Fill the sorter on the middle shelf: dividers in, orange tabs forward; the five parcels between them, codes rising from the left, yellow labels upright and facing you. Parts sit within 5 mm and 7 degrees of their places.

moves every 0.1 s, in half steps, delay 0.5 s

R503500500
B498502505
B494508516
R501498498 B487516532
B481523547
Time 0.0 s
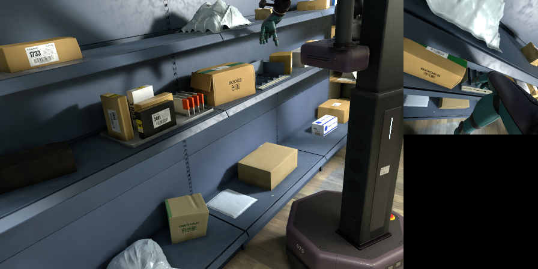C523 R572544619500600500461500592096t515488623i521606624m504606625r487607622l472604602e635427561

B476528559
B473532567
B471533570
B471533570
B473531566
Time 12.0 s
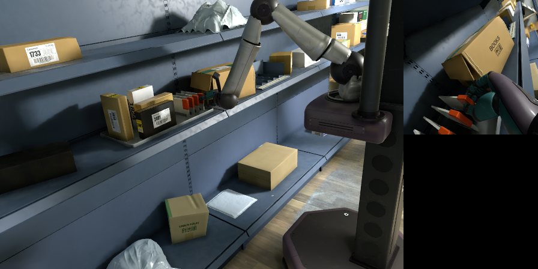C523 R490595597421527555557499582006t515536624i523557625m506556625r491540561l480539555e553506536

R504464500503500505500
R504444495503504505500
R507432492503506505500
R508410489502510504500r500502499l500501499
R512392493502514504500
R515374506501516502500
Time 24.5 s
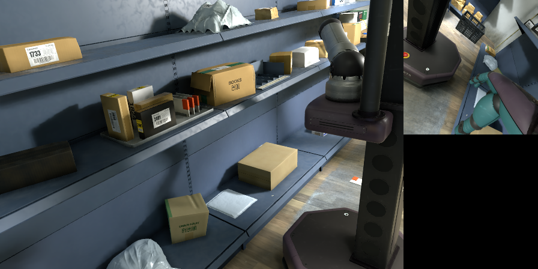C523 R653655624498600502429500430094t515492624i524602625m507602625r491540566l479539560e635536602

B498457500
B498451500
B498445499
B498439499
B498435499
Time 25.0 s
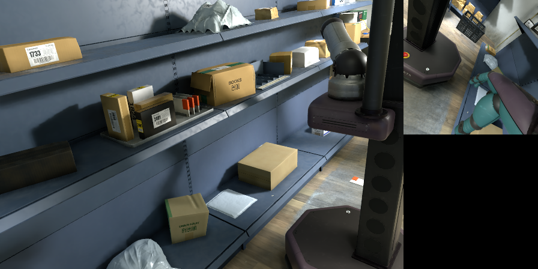C523 R659654631498600502428500430094t515492624i524602625m507602625r491540566l479539560e644536611

B498432499
B497430499
B497429499
B497428499
B497429499
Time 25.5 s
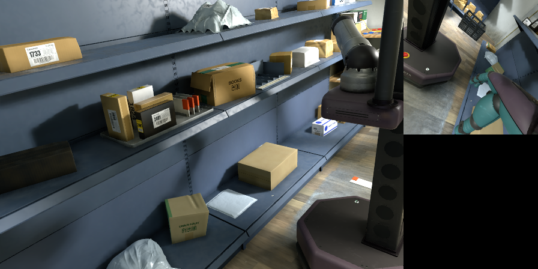C523 R680654652498600502428500430094t515492624i524602625m507602625r491540566l479539560e665536632

B497430499
B498433499
B498437499
B498441500
B498446500
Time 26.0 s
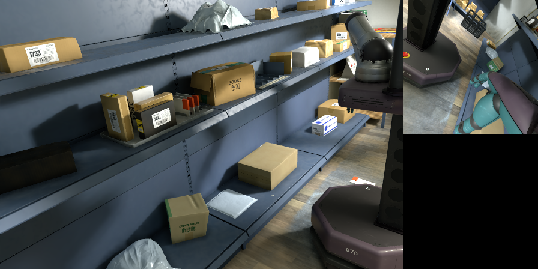C523 R707655679498600502428499431094t515492624i524602625m507602625r491540566l479539560e692536659

B498452499
B498459499
B499467500
B499474500
B499482500
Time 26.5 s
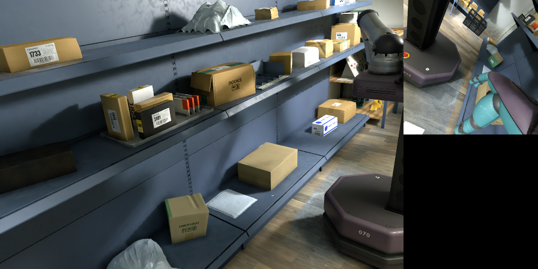C523 R732654703498600502428499431094t515492624i524602625m507602625r491540566l479539560e716536683

B500490500
hold
hold
hold
hold
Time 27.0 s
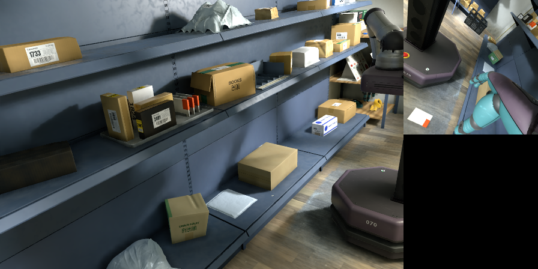C523 R745655716498600502428499431094t515492624i524602625m507602625r491540566l479539560e728536694

hold
R501500498
R499506497e500508500
R499516497e500518500
R499528497e500530500
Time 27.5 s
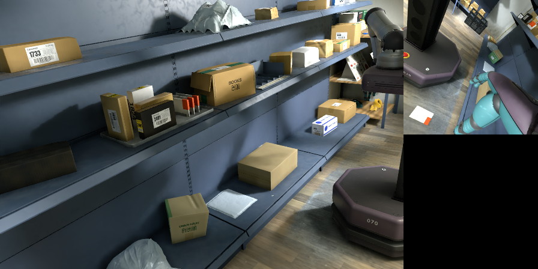C523 R746654717498600502428500431094t515492624i524602625m507602625r491540566l479539560e728536695

R500540500e500542500
R500550500e500552500
R501562498e501562503
R501562498e501562503
R501558498e501558503
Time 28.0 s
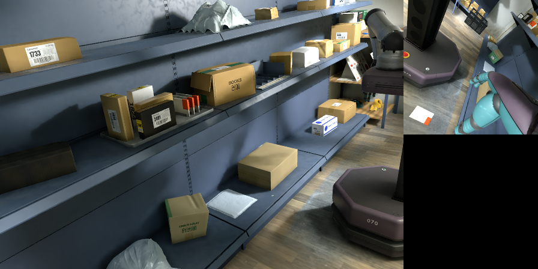C523 R746657717498600502428499431094t515492624i524602625m507602625r491540566l479539560e728538695

R500550500e500552500
R501552498e500554500
R499552497e500554500
R499554497e500556500
R498554499e500556500
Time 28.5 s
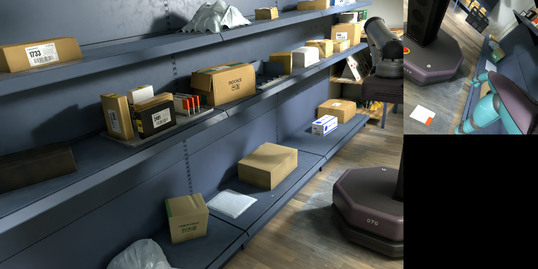C523 R746669717498600502428499431094t515492624i524602625m507602625r491540566l479539560e728550695

R500554500e500556500
R500552500e500554500
R501550498e500552500
R501550498e500552500
R501550498e500552500
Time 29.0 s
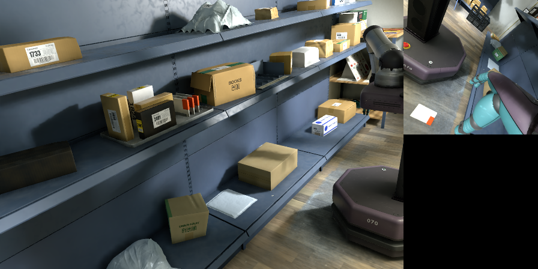C523 R746680717498600502428499431094t515492624i524602625m507602625r491540566l479539560e728561695

R501550498e500552500
R501552498e500554500
R499554497e500556500
R499556497e500556500
R498552499e500554500
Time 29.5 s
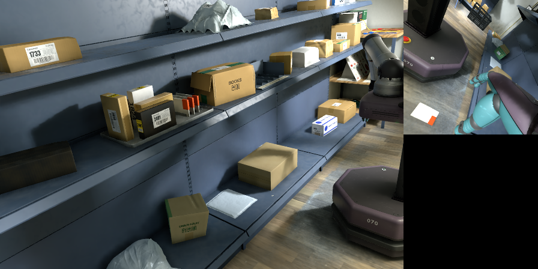C523 R746690717498600502428499431094t515492624i524602625m507602625r491540566l479539560e728571695

R500550500e500552500
R500550500e500552500
R500550500e500552500
R501552498e500552500
R501548498e500550500
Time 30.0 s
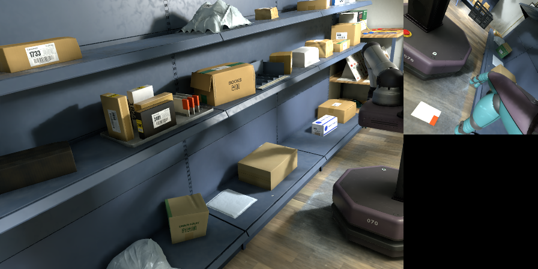C523 R746701717498600502428499431094t515492624i524602625m507602625r491540566l479539560e728582695

R501548498e500550500
R501546498e500550500
R500544500e501546498
R500536500e499540497
R500526500e499530497
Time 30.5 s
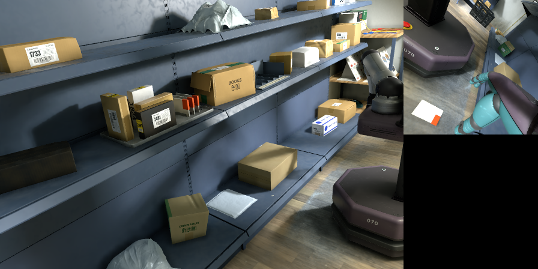C523 R746712717498600502428500431094t515492624i524602625m507602625r491540566l479539560e728593696

hold
hold
hold
hold
hold
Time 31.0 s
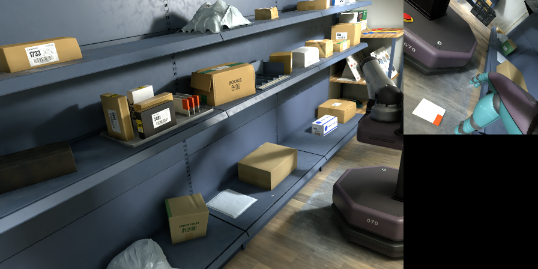C523 R746720717498600502428499431094t515492624i524602625m507602625r491540566l479539560e728601695

R499504497
R499512497e500514500
R499524497e500526500
R500536500e500538500
R500544500e502546501
R500556500e502556501
R501564498e501564503
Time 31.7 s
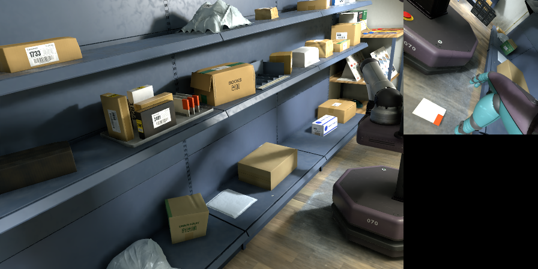C523 R746721717498600502428500431094t515492624i524602625m507602625r491540566l479539560e728603695

R500564500e501564503
R500556500e500556500
R500554500e500556500
R501554498e500556500
R501554498e500556500
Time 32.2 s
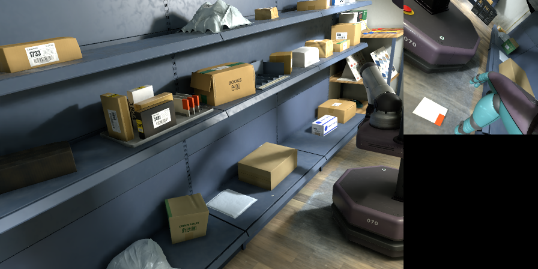C523 R746730717498600502428499431094t515492624i524602625m507602625r491540566l479539560e728612695

R500554500e500556500
R500554500e500554500
R500552500e500552500
R501546498e500548500
R499546497e500548500
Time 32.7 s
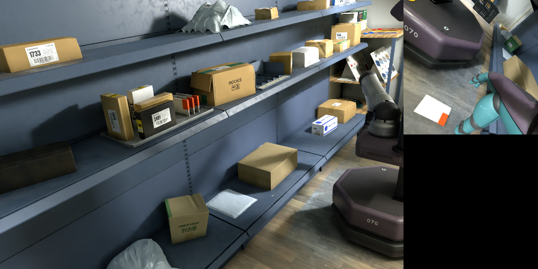C523 R746742717498600502428499431094t515492624i524602625m507602625r491540566l479539560e728624695

R499548497e500550500
R500550500e500552500
R500550500e500552500
R500552500e500554500
R500554500e500556500
